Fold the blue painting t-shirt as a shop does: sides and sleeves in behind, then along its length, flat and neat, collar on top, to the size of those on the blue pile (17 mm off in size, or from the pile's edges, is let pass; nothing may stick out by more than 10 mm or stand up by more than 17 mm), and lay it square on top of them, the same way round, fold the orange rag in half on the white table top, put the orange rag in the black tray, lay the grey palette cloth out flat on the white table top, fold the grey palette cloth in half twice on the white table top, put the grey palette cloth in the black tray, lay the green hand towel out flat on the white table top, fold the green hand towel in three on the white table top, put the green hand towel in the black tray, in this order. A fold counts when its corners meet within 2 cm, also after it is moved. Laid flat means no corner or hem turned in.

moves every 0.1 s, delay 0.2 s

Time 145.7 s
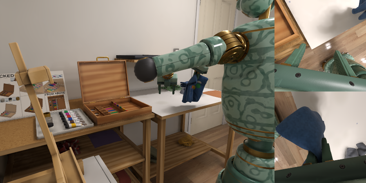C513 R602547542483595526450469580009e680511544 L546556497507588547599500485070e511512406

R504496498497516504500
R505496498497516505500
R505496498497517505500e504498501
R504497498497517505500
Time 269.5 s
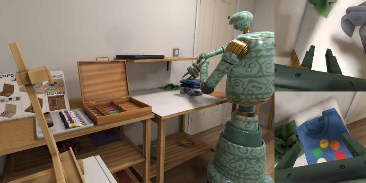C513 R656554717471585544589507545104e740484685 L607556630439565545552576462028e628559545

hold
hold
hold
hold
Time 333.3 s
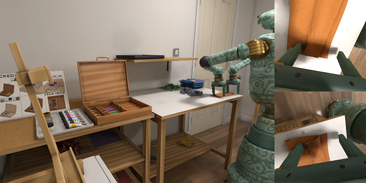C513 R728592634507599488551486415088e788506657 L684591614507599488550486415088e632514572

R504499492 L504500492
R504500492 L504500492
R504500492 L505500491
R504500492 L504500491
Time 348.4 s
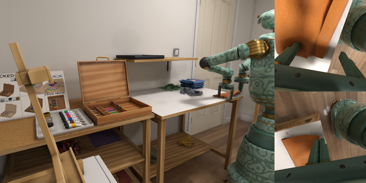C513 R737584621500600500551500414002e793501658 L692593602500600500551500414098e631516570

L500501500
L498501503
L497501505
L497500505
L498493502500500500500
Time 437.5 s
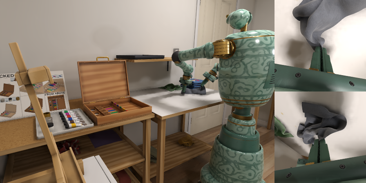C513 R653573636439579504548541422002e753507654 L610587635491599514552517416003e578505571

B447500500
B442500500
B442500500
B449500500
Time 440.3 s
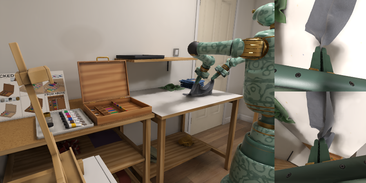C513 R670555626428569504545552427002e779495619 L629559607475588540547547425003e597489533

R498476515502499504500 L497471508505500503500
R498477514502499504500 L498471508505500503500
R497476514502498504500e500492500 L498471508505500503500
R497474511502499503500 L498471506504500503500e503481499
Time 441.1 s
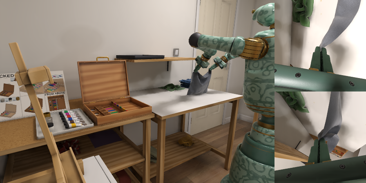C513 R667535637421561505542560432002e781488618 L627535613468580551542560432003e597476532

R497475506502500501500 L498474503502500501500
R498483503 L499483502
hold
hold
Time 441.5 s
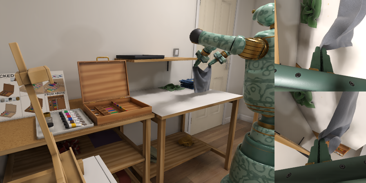C513 R666523640420559507541564435002e781485618 L626523614466577554541564435003e598470530

hold
hold
hold
hold
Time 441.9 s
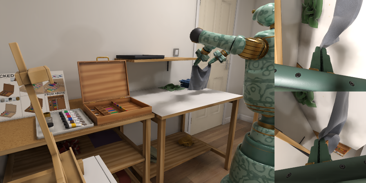C513 R666522640420559508541564435002e781484618 L626522615466577554540564435003e598469530

hold
hold
hold
hold
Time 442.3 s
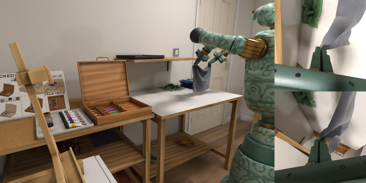C513 R666522640420559508541564435002e781484618 L626522615466577554540564435003e598469530

hold
hold
hold
hold
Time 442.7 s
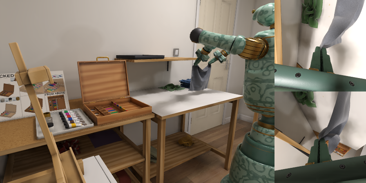C513 R666522640420559508541564435002e781484618 L626522615466577554540564435003e598469530

hold
hold
hold
hold
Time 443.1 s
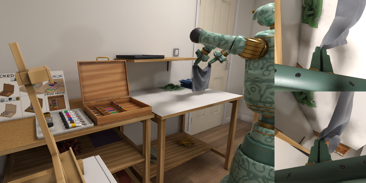C513 R666522640420559508541564435002e781484618 L626522615466577554540564435003e598469530

hold
hold
hold
hold
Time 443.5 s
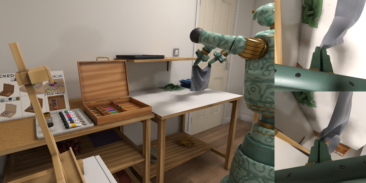C513 R666522640420559508541564435002e781484618 L626522615466577554540564435003e598469530

hold
hold
hold
R501500504500499501500 L496500501
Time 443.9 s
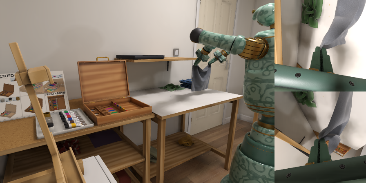C513 R666522640420559508541564435002e781484618 L626522615466577554540564435003e598469530

R501501508500498502500 L492501502
R502501510499498502500 L491501503
R502501509499499502500 L491501503
R502500509499499502500 L491501503
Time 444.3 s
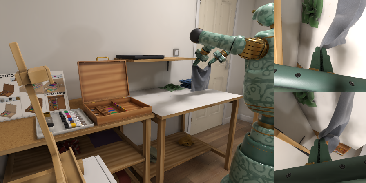C513 R666522642419558506541564435002e781486618 L624522615466577554541564435003e597470530

R502501509499498502500 L491501502
R502501510499498502500 L492501502
R502501509499498502500 L492501503
R501500505 L495500502
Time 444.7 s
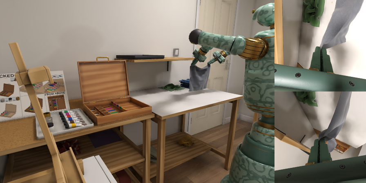C513 R667523646417556503541564435002e781489618 L620523617466577554541564435003e596472529

L498499500
hold
hold
hold
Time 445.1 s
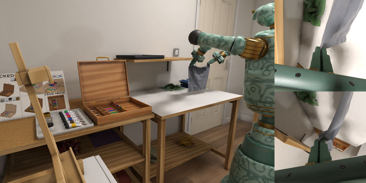C513 R667523648416554501541564435002e780491618 L618523618466577554541564435003e595473529

hold
hold
hold
hold
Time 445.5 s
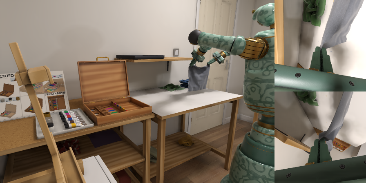C513 R667523648416554501541564435002e780491618 L618523617466577554540564435003e595473529

hold
hold
hold
hold
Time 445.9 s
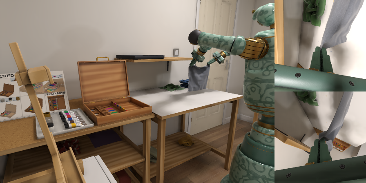C513 R667523648416554501541564435002e780491618 L618523617466577554540564435003e595473529

R497501506502500501500 L495501506503500502500
R494503513503500502500 L490503513506500504500
R492504515503500502500 L488504517507500504500
R491503515504500502500e489503503 L488504517507500504500
R492503515504500502500 L488503516507500504500
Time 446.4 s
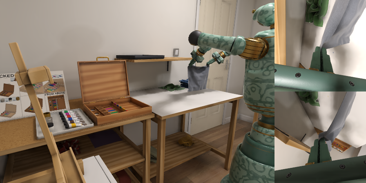C513 R666524651415553502540566436002e778492619 L616524620464574557539568437003e595474529

R493503514503501502500 L489503514507500504500
R497506508502501501500 L494505508505500503500
R500508501 L500508501
R502508498 L502508498
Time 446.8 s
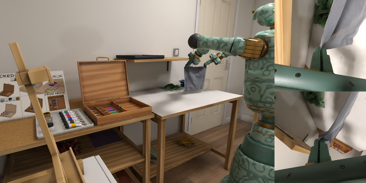C513 R663526658414551505538570439002e774494620 L610526627460566564535575444003e596479531

R502509497 L502509497
R501510497 L501510497
R501510497 L501510497
R504510494499500499500 L504510494
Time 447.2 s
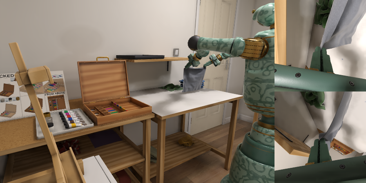C513 R663529658414550505537571440002e774497620 L611529627459564565534577446003e595481531

R506511490499501498500 L506511490499500500500
R507512489498501498500 L507512488
R506512489498501498500 L506513489499500499500
R506513489498501497500 L506513489499500499500
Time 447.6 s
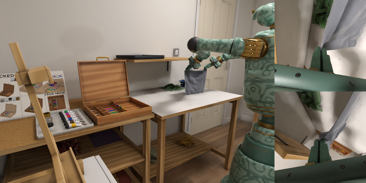C513 R664534655414552506538569439002e775498619 L612534625459564565534576445003e595483531

R506512489498501497500e505495499 L506512489499500499500
R507513488498501497500 L507512489499500499500
R507512489499501497500 L507513489e500502500
R508514488499501497500 L508515487499500500500
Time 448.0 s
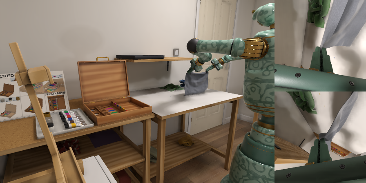C513 R667540651417555505539566436002e778497619 L615540621460566564535575444003e594486530

R509516485498500498500 L509515486498500499500
R509517484498500498500 L509516485
R509517485499501498500 L509517485
R509517485499501498500 L510518484499500500500
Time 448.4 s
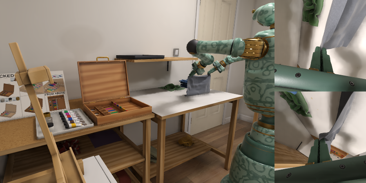C513 R670546646419558505541563434002e781497618 L618546615461567563536574443003e593488530

R510517484499501497500 L509517484499500499500
R510517484498501497500 L509517485499500499500
R509517484498501498500e503497499 L509517484
R509517484499500498500e503498499 L510516485499500500500
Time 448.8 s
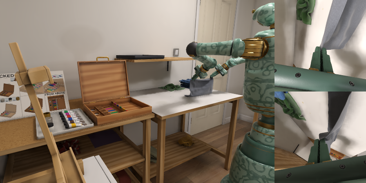C513 R674554639421561505542561433002e784497617 L622554609461569562536573442003e593492529

R509517485499500497500 L509517485
R509517484498501497500 L510517484498500499500
R509516485499501498500 L509517484
R510516484499501498500 L509516484499500499500
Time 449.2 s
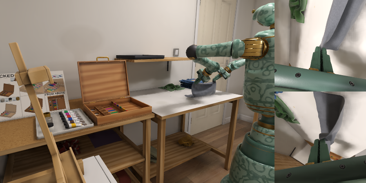C513 R678561633423564505544558431002e785497616 L626561603462570561537572441003e593496529

R510516484499501498500 L510515485
R509515485499501498500 L510514485499500499500e503508501
R509515485499501498500 L510515485e502507501
R509515485499501498500 L509515485498500499500
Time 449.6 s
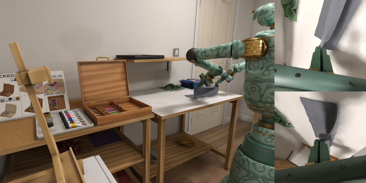C513 R682568626425566505544555429002e788500615 L630568596463571560538570440003e593501529

R509514485499500498500 L509515485
R509514485499500498500 L509514485
R509515484499501498500 L509514484499500500500
R510515484499501498500 L509515484498500499500
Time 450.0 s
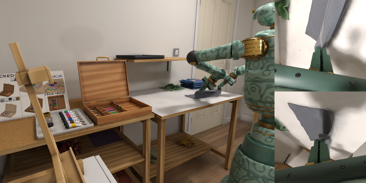C513 R686575620427568505545553428002e791505613 L634575590464573558539568438003e595505529

R509514485499501498500 L509514485
R508512487 L508512487
R507510489 L507509489
R506508490 L506508490
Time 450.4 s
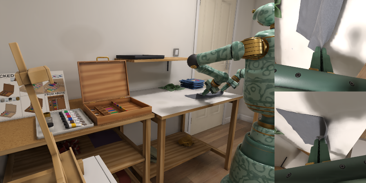C513 R690581614429571505546550427002e794509610 L638581584464574557539567437003e596511529

R506508490 L506508490
R506508489 L506508490
R506508490 L506508490e504506501
R506508490 L506508490
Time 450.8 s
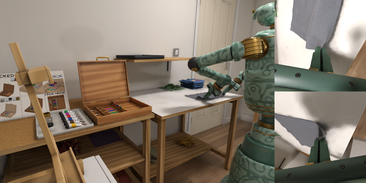C513 R693585609430571505546550426002e796512608 L640585579464574557539567437003e597515528

R506507490 L506507491
R504504494 L504505494
hold
hold
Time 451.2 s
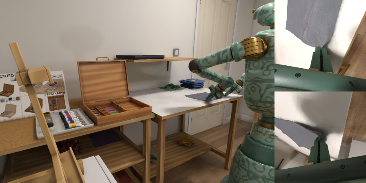C513 R695589605430571505545550426002e798515606 L643589575464574557539567437003e599518528

hold
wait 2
R503500500 L500499499
R506500502 L500500498
R507500502 L500500498
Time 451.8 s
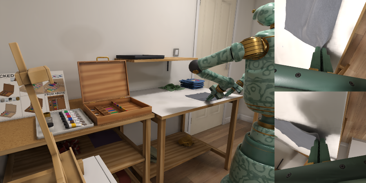C513 R696589605429571505545550426002e798515605 L643589575464574557539567437003e599519528

R507500502 L500500498
R507500502 L499500497
R507500503
R506500502 L499500498
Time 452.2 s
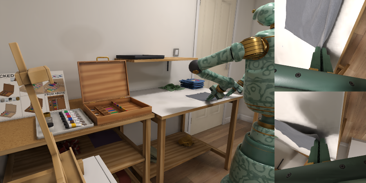C513 R698589606429571504545550426002e800514605 L643589574465574557539567437003e599519528

hold
R501500501
R501500501
hold
R502499501501500499520 L499500499500500500519
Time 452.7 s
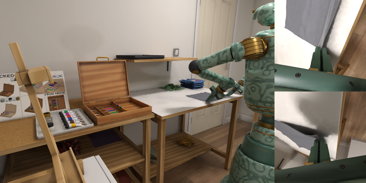C513 R700589606429570504545550426002e801513604 L643589574465574557539567437003e598519527

R502498500501501498500 L500499498499500500500
R501497497500501498500 L501497497498500499500
R502497496500501498500 L502496497498500499500
R502496497500501498500 L502496497498500499500
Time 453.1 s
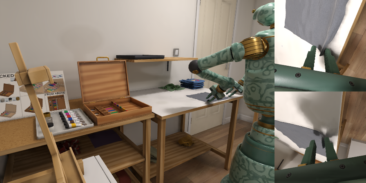C513 R700589606430572505546550426022e801513604 L643589573465575556539566436022e598519527

hold
hold
hold
L500499500
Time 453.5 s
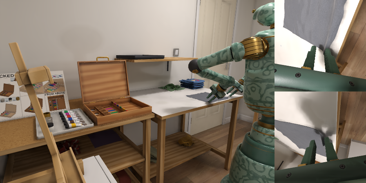C513 R701588605432573506546549426022e802512604 L644588572466577555540564435022e598518527

R501499499500500499500 L500499499
R502498496499501496500 L502498496497500498500
R504497492498502494500 L504497493493500496500
R505496490498503493500 L505496491492500495500
R505496491498503492500 L506496491492500495500
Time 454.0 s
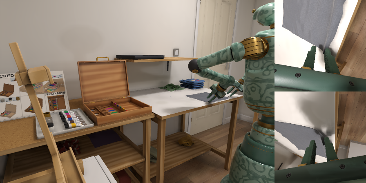C513 R701587604435576506547546425022e801512604 L644587571467579552541562433022e597518527

R502494495498503490500 L503494495491499494500
R500492499498503488500 L500492499489499494500
R498490502498503487500 L499491501488500493500
R498490502498503487500 L499490502489500493500
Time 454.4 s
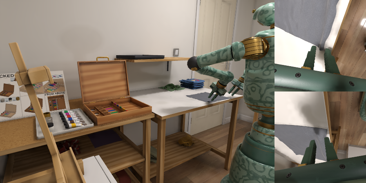C513 R703585601446584506549538422022e800511606 L646585569474587541546549426022e596514527

R499490501498503487500 L498490502489500493500
R499490501498503488500 L499490501489500493500
R499489501499503487500 L499490502489500493500
R499490502499503488500 L499491501490500494500
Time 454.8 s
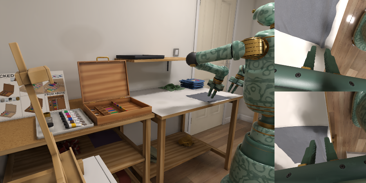C513 R703581602463593505552526418022e792509611 L645581569484595526550531419022e593507526

R499494501499502492500 L500494501494500496500
L500497500
hold
hold
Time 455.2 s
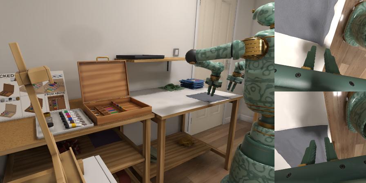C513 R702578603477597505552517416022e784506615 L645578570491598515552517416022e592503526

R500499500 L501508499495500497500
L502517497489500494500
L502521497487500492500
L502519497488500492500
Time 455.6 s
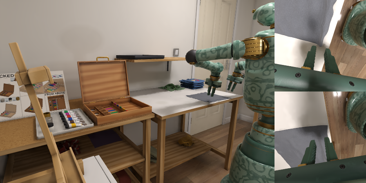C513 R702578603477597505552517416022e784506615 L646580570494599510552512416022e592503526

L501515497492500495500
L501512498
L501511499
L500510499
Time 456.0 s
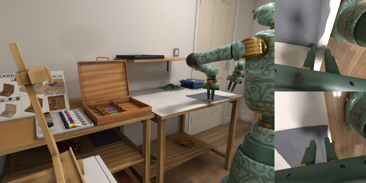C513 R702578603477597505552517416022e784506615 L646588569503600495553494415022e593508526

L500509499
L500509498
L501506498
L501502497
